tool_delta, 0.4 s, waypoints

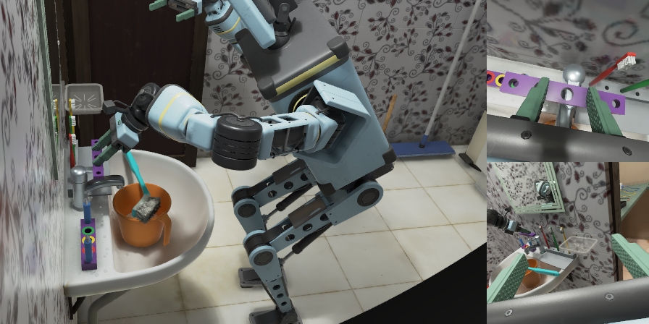R -170 700 1742, -59 7 -80, -80 2 60, 110. L -265 847 1121, -65 74 -17, -24 0 97, 49. Base. Camera 1027, 7 59 80, 99 -12 0

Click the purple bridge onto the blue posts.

R500500500 L498380516500500500494 B500500500
